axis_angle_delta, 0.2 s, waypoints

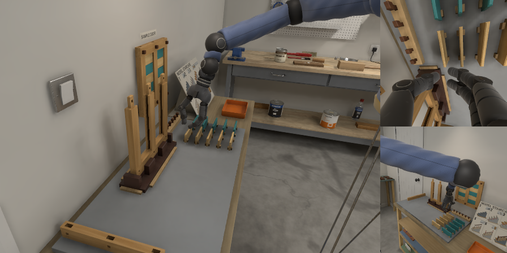R 766 -338 124, 25 24 -94, -96 22 -20, 17, tips 0 -21 177, 15 19 178, -15 19 178. Base. Camera 492 643 637, 23 -85 -46, -96 -28 4

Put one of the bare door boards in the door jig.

position: 0.9 -2.7 -1.1; rotation: -0.63 0.63 0.46 15.3; gripper: 1.7; thumb: 0.0 0.0 0.0; index: 0.0 0.0 0.0; middle: 0.0 0.0 0.1
base: 0.0 0.0 0.0
